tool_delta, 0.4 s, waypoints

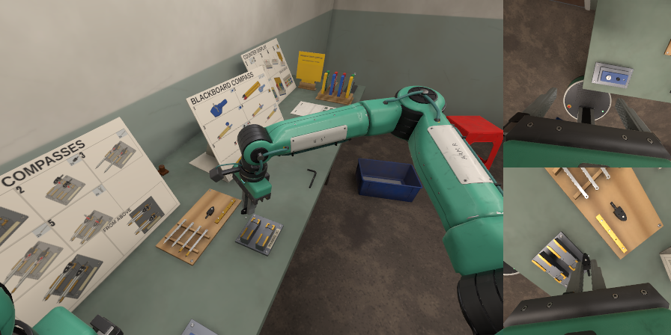R -7 517 492, -8 100 4, -53 -7 85, 14. L -166 341 42, 0 100 0, 46 0 89, 110. Base. Camera 579, 0 61 79, 100 0 0

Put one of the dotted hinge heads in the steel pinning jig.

R476438500498508446486 L500500500500500500500 B500500500
